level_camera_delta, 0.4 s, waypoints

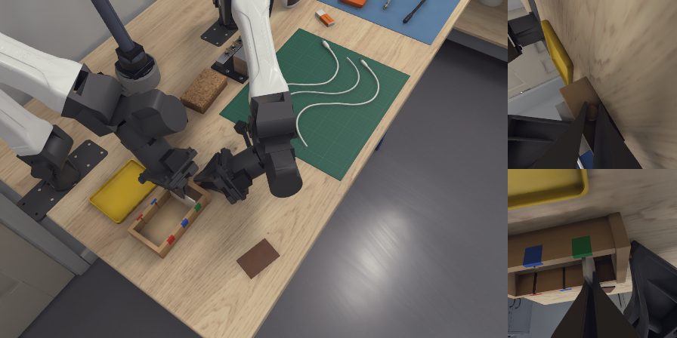R -155 673 352, 47 82 -32, 56 0 83, 2. L -123 697 395, -86 43 -28, 51 78 -36, 14. Camera 717, -2 86 52, 100 2 0

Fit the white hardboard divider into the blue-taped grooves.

R500485500501501501498 L500501500500500499490
